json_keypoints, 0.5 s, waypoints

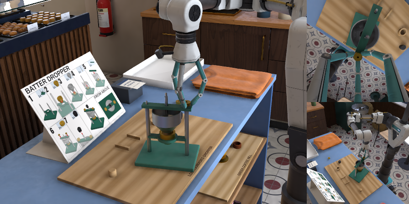R 399 -5 227, 0 0 -100, 26 -97 0, 22, tips 0 -17 199, 15 9 199, -15 9 198. Base. Camera -232 905 765, 58 -69 -43, -78 -63 -5
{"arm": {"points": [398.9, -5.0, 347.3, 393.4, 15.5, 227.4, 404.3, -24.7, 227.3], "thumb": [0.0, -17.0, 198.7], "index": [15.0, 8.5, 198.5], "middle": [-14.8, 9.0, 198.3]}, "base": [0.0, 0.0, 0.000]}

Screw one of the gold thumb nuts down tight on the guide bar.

{"arm": {"points": [399.6, -5.6, 347.3, 410.2, 2.8, 227.3, 388.7, -13.4, 227.3], "thumb": [0.0, -1.8, 193.5], "index": [-6.0, -2.9, 189.8], "middle": [4.1, -3.0, 191.3]}}
